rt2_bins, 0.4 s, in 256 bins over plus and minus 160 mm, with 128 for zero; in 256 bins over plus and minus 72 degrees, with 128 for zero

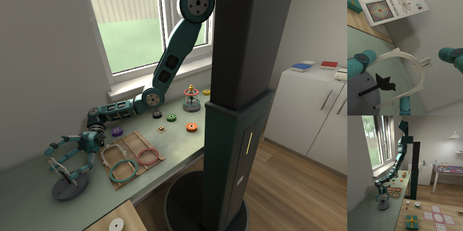R 183 527 106, -42 91 0, 78 36 51, 97, tips 0 -55 152, 54 31 152, -47 27 153. Base. Camera -331 447 481, 67 -52 -53, -65 -75 -8

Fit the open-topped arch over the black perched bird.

0 128 128 126 128 128 127 113 128 128 128 128 128 128 128 128 128 128 128 128
